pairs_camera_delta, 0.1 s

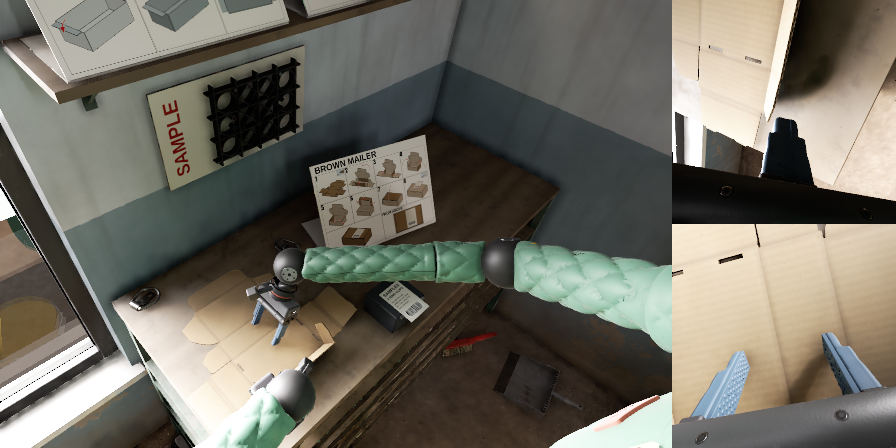R -183 277 1148, -36 84 40, -71 -53 47, 72. L -148 395 933, -33 47 82, 63 76 -18, 0. Base. Camera 1026, 7 -72 -69

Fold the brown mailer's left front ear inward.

R: position x=+0 y=+9 z=+7 rotation rx=+0.0 ry=+0.3 rz=-0.2 grip=+1 | L: position x=-1 y=+0 z=+1 rotation rx=+0.0 ry=+0.0 rz=-0.1
